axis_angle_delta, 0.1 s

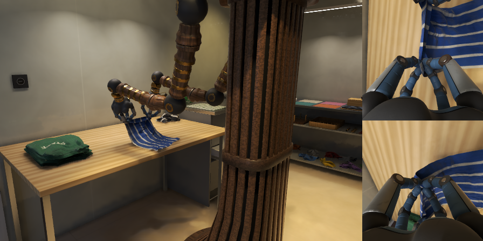R 748 -71 958, 33 0 -94, -67 71 -23, 11, tips 0 -16 174, 12 1 172, -1 15 173, -14 -3 173. L 747 117 955, 31 -46 -83, -73 -68 10, 2, tips 0 13 175, 9 -1 172, -2 -8 172, -10 5 174. Base. Camera -629 1035 1319, 68 -70 -22, -72 -70 0

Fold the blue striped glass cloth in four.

right position: 1.7 -0.1 -1.4; rotation: -0.04 1.00 0.01 1.6; gripper: 0.0; thumb: 0.0 2.1 -1.5; index: -3.0 -0.1 -2.3; middle: 0.1 -3.1 -2.2; ring: 3.0 0.2 -2.3
left position: 1.7 -0.1 -1.3; rotation: -0.12 0.94 -0.32 1.8; gripper: 0.0; thumb: 0.0 -2.4 -1.8; index: -2.9 0.0 -2.4; middle: 0.2 3.0 -2.4; ring: 3.3 -0.5 -2.7
base: 0.0 0.0 0.0
